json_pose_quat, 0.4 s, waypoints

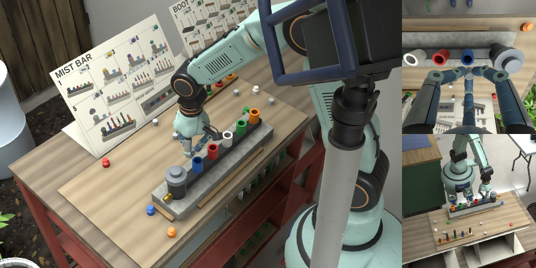R 388 95 156, 0 -1 -100, 50 86 0, 14, tips 0 -15 146, 13 8 145, -13 7 145. Base. Camera -176 682 1082, 46 -51 -73, -74 -67 0
{"arm": {"position": [0.388, 0.095, 0.156], "rotation": [0.003, 0.261, 0.965, -0.002], "gripper": 0.014, "thumb": [0.000, -0.015, 0.146], "index": [0.013, 0.008, 0.145], "middle": [-0.013, 0.007, 0.145]}, "base": [0.000, 0.000, 0.000]}

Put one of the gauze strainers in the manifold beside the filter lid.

{"arm": {"position": [0.371, 0.092, 0.155], "rotation": [-0.002, 0.261, 0.965, -0.004], "gripper": 0.000, "thumb": [0.000, -0.008, 0.142], "index": [0.006, 0.003, 0.141], "middle": [-0.003, 0.004, 0.141]}}
